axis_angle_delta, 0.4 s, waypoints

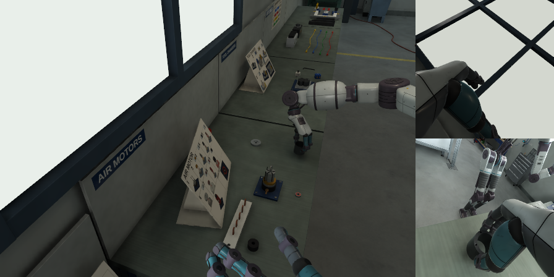R 563 -603 63, 0 -1 -100, -63 78 -1, 50, tips 21 19 153, 34 90 154, 9 89 154. L 571 454 601, 79 -59 17, -50 -77 -39, 119, tips 21 13 152, 30 -130 154, 6 -130 154. Base. Camera 525 738 1003, 32 -75 -58, -93 -37 -2

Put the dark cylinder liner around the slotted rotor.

right position: 0.7 3.5 4.0; rotation: 0.01 -0.02 -1.00 25.8; gripper: 3.6; thumb: 0.2 2.8 -0.5; index: -0.2 -1.5 -0.3; middle: 0.0 -1.3 -0.4
left position: -0.1 0.0 0.0; rotation: -0.25 -0.09 0.96 0.2
base: 0.0 0.0 0.0
